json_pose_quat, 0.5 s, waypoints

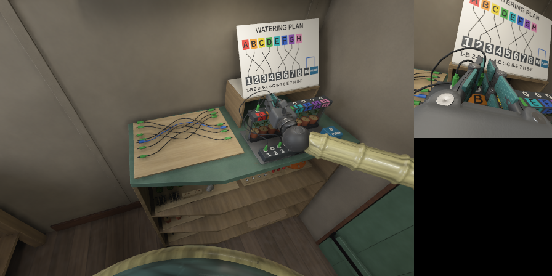R 840 -116 1088, 95 32 0, 32 -95 -1, 10. Base. Camera 131 15 1522, 70 14 -70, 20 -98 0
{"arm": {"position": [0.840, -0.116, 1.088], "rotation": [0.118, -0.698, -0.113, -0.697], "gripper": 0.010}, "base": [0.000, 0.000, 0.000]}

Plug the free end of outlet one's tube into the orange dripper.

{"arm": {"position": [0.840, -0.117, 1.080], "gripper": 0.000}}
